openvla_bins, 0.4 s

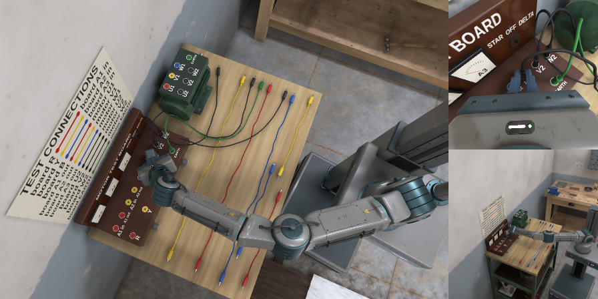R -243 20 1130, -36 -44 82, 88 -45 15, 11. Base. Camera 1171, 2 -27 -96

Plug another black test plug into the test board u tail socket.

128 129 130 129 127 128 14 128 128 128
